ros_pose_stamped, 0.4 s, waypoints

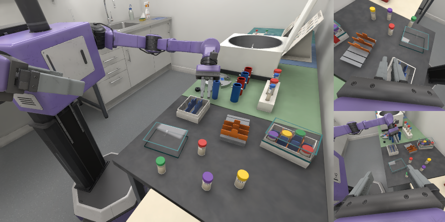R 350 -246 337, 36 74 -57, 91 -40 6, 94. L 623 110 116, 2 -72 -69, -100 -2 0, 16. Camera 643 -482 482, -25 76 -61, 96 26 -6
right_pose: {position: {x: 0.3502, y: -0.2460, z: 0.3369}, orientation: {x: -0.734, y: -0.496, z: -0.403, w: 0.231}}
right_gripper: {position: 0.0940}
left_pose: {position: {x: 0.6233, y: 0.1096, z: 0.1157}, orientation: {x: 0.657, y: -0.644, z: 0.280, w: 0.272}}
left_gripper: {position: 0.0160}

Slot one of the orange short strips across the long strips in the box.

right_pose: {position: {x: 0.3499, y: -0.2460, z: 0.3371}, orientation: {x: -0.734, y: -0.496, z: -0.403, w: 0.230}}
left_pose: {position: {x: 0.6764, y: 0.0813, z: 0.1168}, orientation: {x: 0.795, y: -0.454, z: 0.351, w: 0.196}}
